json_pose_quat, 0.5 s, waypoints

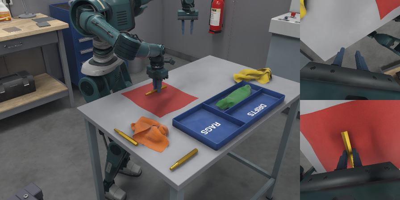R 324 -96 26, -1 1 -100, 90 -45 -1, 16. L 372 251 233, 1 0 -100, -96 -30 -1, 34. Base. Camera 774 -1250 665, -34 80 -49, 92 38 -2
{"right": {"position": [0.324, -0.096, 0.026], "rotation": [0.006, -0.850, -0.527, 0.002], "gripper": 0.016}, "left": {"position": [0.372, 0.251, 0.233], "rotation": [0.002, -0.805, 0.594, -0.005], "gripper": 0.034}, "base": [0.000, 0.000, 0.000]}

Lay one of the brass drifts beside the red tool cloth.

{"right": {"position": [0.327, -0.100, 0.021], "gripper": 0.000}}
